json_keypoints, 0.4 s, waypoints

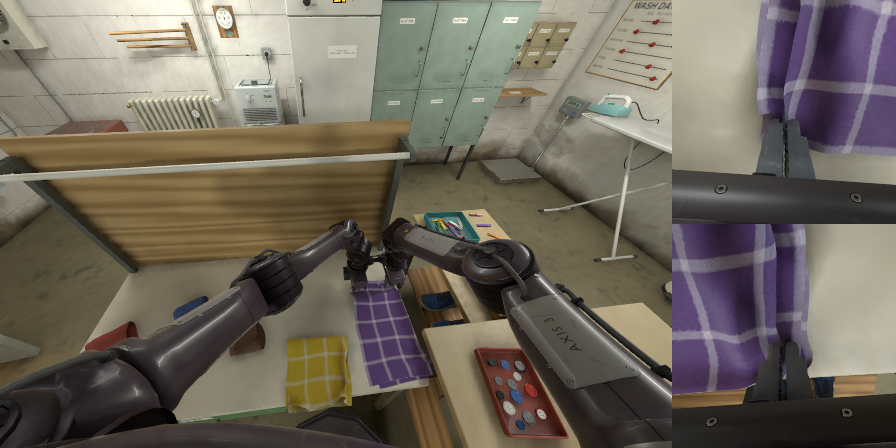R 592 -113 817, 0 0 -100, 96 28 0, 3. L 557 5 814, -3 0 -100, -96 -27 3, 2. Base. Head 9 45. Camera 138 12 1551, 70 11 -71, 15 -99 0
{"right": {"points": [591.4, -112.0, 936.6, 580.4, -115.8, 816.6, 602.8, -109.3, 816.6]}, "left": {"points": [559.8, 5.4, 934.3, 546.0, 1.8, 814.7, 567.3, 7.8, 814.1]}, "base": [0.0, 0.0, 0.000], "head": [0.149, 0.779]}

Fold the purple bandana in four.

{"right": {"points": [583.4, -116.7, 958.1, 572.3, -119.4, 838.1, 594.7, -113.2, 838.1]}, "left": {"points": [551.1, 3.8, 955.4, 536.3, 0.2, 835.8, 558.4, 6.6, 835.1]}, "base": [0.1, -0.5, -0.001]}
